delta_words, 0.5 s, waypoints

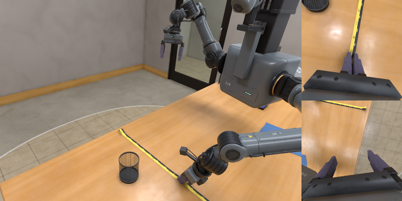R 129 296 1063, -6 98 -21, -91 3 40, 94. L 168 652 537, -35 87 35, 71 0 70, 9. Base. Camera 669, 3 48 88, 100 -6 0

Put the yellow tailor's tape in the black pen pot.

R right 0 L left 1 up 12 near 1 ccw 2 close 9 B500500500
